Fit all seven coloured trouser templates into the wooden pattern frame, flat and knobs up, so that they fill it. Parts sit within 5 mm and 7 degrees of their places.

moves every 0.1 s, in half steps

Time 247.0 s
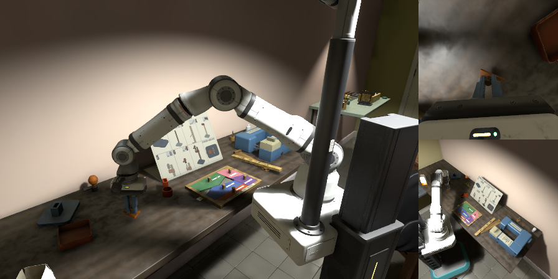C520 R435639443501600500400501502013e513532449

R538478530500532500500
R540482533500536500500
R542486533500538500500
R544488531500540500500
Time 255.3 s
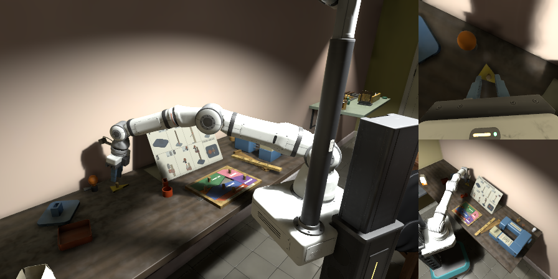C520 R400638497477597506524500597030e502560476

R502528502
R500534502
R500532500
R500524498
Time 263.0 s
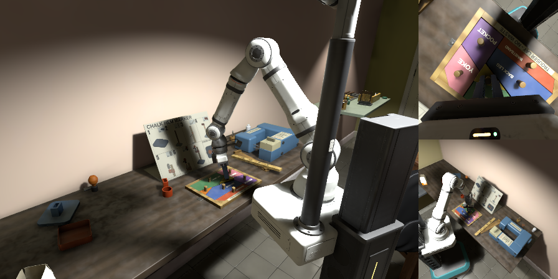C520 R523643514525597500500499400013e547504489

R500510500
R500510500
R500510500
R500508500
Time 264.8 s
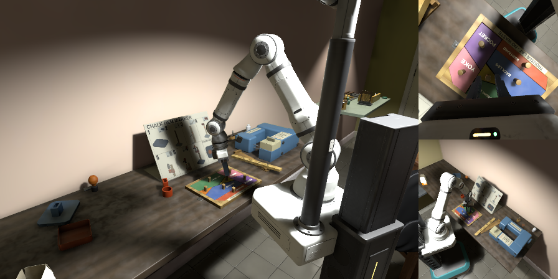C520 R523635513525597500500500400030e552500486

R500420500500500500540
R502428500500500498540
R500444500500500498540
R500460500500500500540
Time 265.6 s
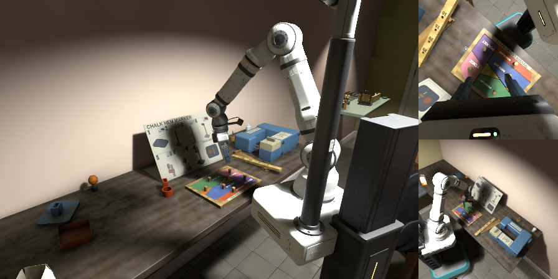C520 R523618513525597500500500400078e563493479

hold
R500500500
hold
hold
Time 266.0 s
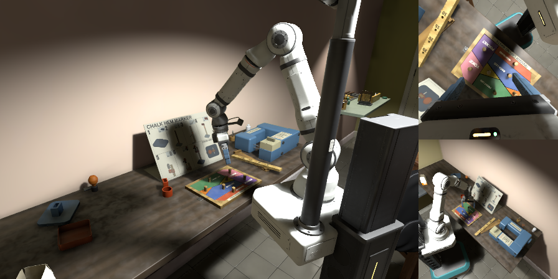C520 R523618513525597500500500400109e563493479

hold
hold
hold
hold
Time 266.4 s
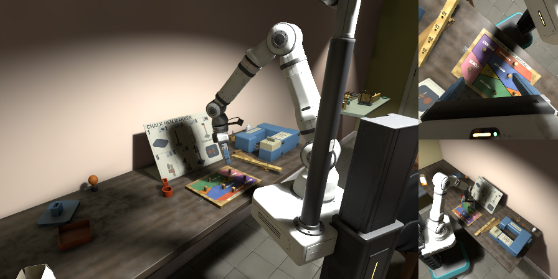C520 R523618513525597500500500400109e562493479

hold
hold
hold
hold
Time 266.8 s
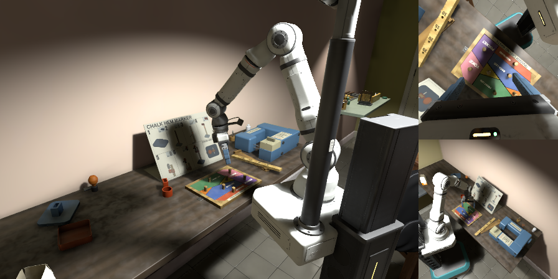C520 R523618513525597500500500400109e562493479

done
